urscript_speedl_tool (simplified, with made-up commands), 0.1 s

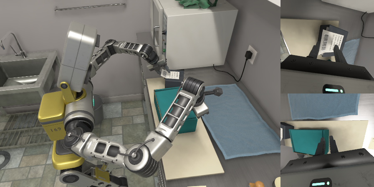R 206 628 577, 25 92 30, 34 21 -92, 16. L 111 725 1009, 52 84 16, 85 -50 -17, 45. Base. Camera 1746, -4 66 75, 100 6 0

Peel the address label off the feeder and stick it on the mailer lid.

right: speedl(in_tool([0.000, 0.000, 0.000, 0.00, 0.00, 0.00]), a=5)
right: rq_move(218)
left: speedl(in_tool([0.000, 0.000, 0.000, 0.00, 0.00, 0.00]), a=5)
left: rq_move(151)
set_base([0.000, 0.000, 0.00])
